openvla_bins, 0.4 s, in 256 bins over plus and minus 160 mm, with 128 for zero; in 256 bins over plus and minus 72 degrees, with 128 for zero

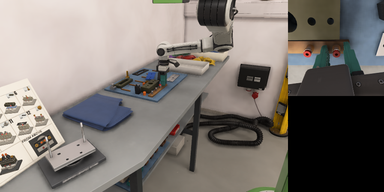R 129 -87 1375, 3 90 42, 33 -41 85, 31. Base. Camera 1397, -3 -91 -42

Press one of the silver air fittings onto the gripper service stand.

128 128 128 128 128 128 0 128 128 128
